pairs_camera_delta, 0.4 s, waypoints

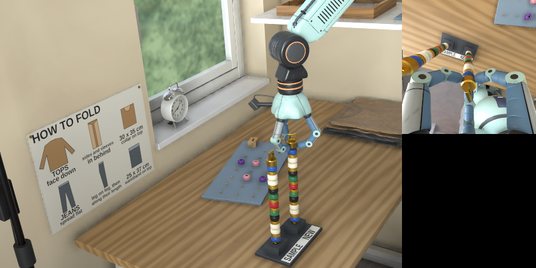R 227 34 1292, 11 91 40, 74 -34 58, 26, tips 0 -22 131, 18 10 131, -18 10 131. Base. Camera 817, -10 -91 -40

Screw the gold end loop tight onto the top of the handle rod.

position x=-1 y=-1 z=+0 rotation rx=-4.6 ry=-39.8 rz=-17.4 grip=+12 thumb thumb_x=+0 thumb_y=-5 thumb_z=+1 index index_x=+6 index_y=+4 index_z=+1 middle middle_x=-5 middle_y=+3 middle_z=+1 | base forward=+0 left=+0 turn_left=+0.0
